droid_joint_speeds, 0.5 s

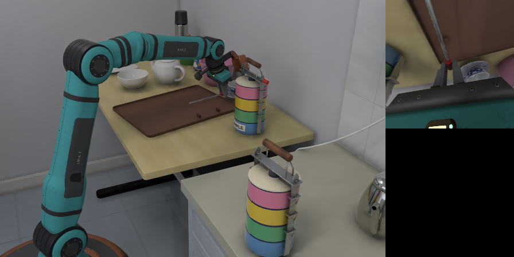R joints -34 14 89 0 56 11, 734 456 70, 30 20 -93, -40 91 7, 14. Base. Camera 286 -1158 753, 17 87 -45, 98 -20 -1

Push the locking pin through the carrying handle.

[0.02, -0.14, -0.19, -0.13, 0.34, 0.29, 1.00, 0.000, 0.000, 0.000]
